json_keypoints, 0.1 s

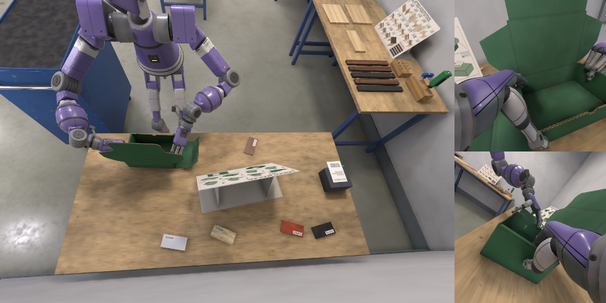R 518 -126 56, 7 42 -90, 10 90 43, 6, tips 15 31 124, 17 54 123, 6 48 64, -10 43 56. L 501 91 72, 2 -46 -89, -99 10 -7, 96, tips 17 22 117, 21 -115 118, 4 -115 120, -13 -116 116. Base. Camera 1019 259 1039, -44 10 -89, 8 99 8
{"right": {"points": [509.7, -176.6, 164.8, 516.4, -137.5, 50.8, 519.1, -114.4, 61.8], "thumb": [15.1, 30.6, 123.9], "index": [16.7, 54.3, 122.9], "middle": [5.8, 48.4, 63.6], "ring": [-10.1, 43.4, 55.8]}, "left": {"points": [498.6, 146.8, 178.4, 443.6, 96.8, 67.8, 558.7, 85.5, 76.4], "thumb": [17.0, 21.6, 117.3], "index": [20.8, -114.8, 118.5], "middle": [4.3, -114.7, 119.9], "ring": [-13.0, -116.3, 116.1]}, "base": [0.0, 0.0, 0.000]}

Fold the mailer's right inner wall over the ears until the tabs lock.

{"right": {"points": [511.3, -174.3, 149.6, 516.0, -135.5, 35.4, 518.9, -112.1, 46.5], "thumb": [15.3, 30.7, 123.7], "index": [16.7, 56.3, 122.9], "middle": [5.9, 47.7, 64.4], "ring": [-10.1, 42.9, 56.4]}, "left": {"points": [501.2, 147.1, 174.5, 443.8, 96.2, 65.4, 559.1, 84.6, 72.0], "thumb": [15.1, 21.6, 117.3], "index": [20.7, -114.3, 118.5], "middle": [-8.7, -119.7, 116.9], "ring": [0.7, -98.5, 120.0]}}
